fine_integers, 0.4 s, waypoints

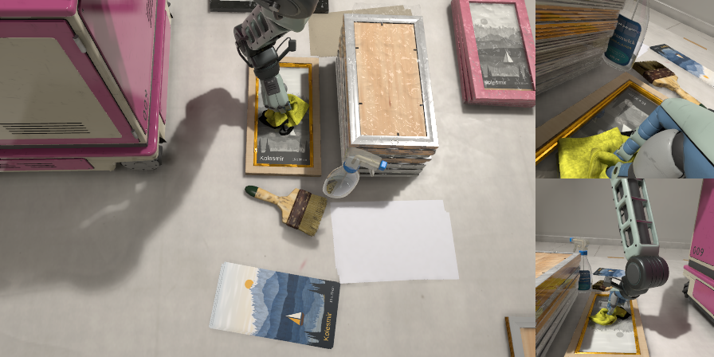R 696 -85 37, 33 3 -94, 13 -99 1, 0, tips 11 31 106, 14 42 105, 5 38 53, -8 36 47, -18 35 43. Camera 591 -649 1080, 4 33 -94, 100 -3 3
69555,-8450,3723,-30782,-1958,-5298,0,1069,3054,10552,1435,4169,10511,525,3795,5265,-837,3577,4713,-1833,3481,4278

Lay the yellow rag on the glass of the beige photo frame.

69653,-8368,4040,-30779,-1960,-5292,0,1269,1854,10752,1335,5769,10811,525,3695,5765,-837,3478,5013,-1733,3281,4478
